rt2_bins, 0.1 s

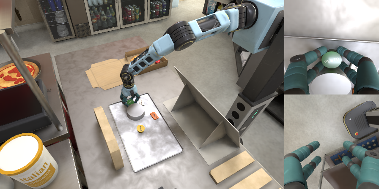R 382 -215 162, 0 0 -100, -87 50 0, 46, tips 19 -31 131, 19 31 131, -19 31 131, -19 -31 131. L 189 705 26, 0 0 -100, 0 -100 0, 19, tips 19 18 131, 19 -17 131, -19 -23 131, -19 24 132. Base. Camera -441 944 811, 61 -31 -73, -45 -89 0

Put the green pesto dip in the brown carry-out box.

0 128 128 128 128 128 128 150 128 128 128 128 128 128 128 128 128 128 128 128 128 128 128 128 128 128 229 128 128 128 128 128 128 128 129 128 128 126 128 128 128 128
